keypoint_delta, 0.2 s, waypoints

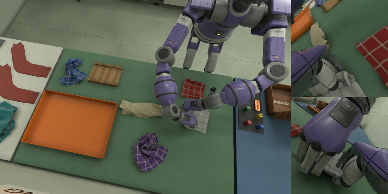R 269 943 228, 17 99 -3, 97 -17 -18, 25, tips 15 27 124, 21 66 126, 4 66 125, -12 66 122. L 286 944 310, 17 99 -3, 97 -17 -19, 24, tips 15 -27 124, 21 -67 125, 4 -66 125, -13 -66 121. Base. Camera 971, 2 93 38, 100 -2 0

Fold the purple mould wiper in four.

R495498501495502500504500499t500500500i500500500m500500500r500500500 L497498500501500500492500502t500500500i500501501m500500500r500499500 B499500500
